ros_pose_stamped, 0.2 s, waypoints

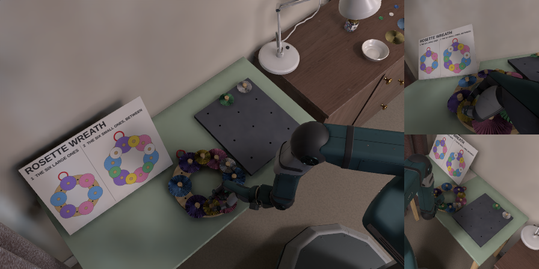R 463 381 845, 10 80 -59, 99 -13 0, 3, tips 15 33 124, 16 59 125, 7 44 63. Base. Camera 117 671 2132, 40 -28 -87, -59 -81 -1
pose: {position: {x: 0.4630, y: 0.3805, z: 0.8448}, orientation: {x: -0.670, y: -0.590, z: -0.340, w: 0.297}}
gripper: {position: 0.0033}
thumb: {thumb_x: 0.0153, thumb_y: 0.0333, thumb_z: 0.1242}
index: {index_x: 0.0161, index_y: 0.0592, index_z: 0.1251}
middle: {middle_x: 0.0065, middle_y: 0.0440, middle_z: 0.0628}
base: {forward: 0.0000, left: 0.0000, turn_left: 0.000}

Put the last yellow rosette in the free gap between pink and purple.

pose: {position: {x: 0.4639, y: 0.3801, z: 0.8396}, orientation: {x: -0.672, y: -0.588, z: -0.340, w: 0.297}}
gripper: {position: 0.0000}
thumb: {thumb_x: 0.0163, thumb_y: 0.0448, thumb_z: 0.1205}
index: {index_x: 0.0177, index_y: 0.0483, index_z: 0.1213}
middle: {middle_x: 0.0065, middle_y: 0.0450, middle_z: 0.0628}
base: {forward: 0.0001, left: 0.0000, turn_left: 0.000}
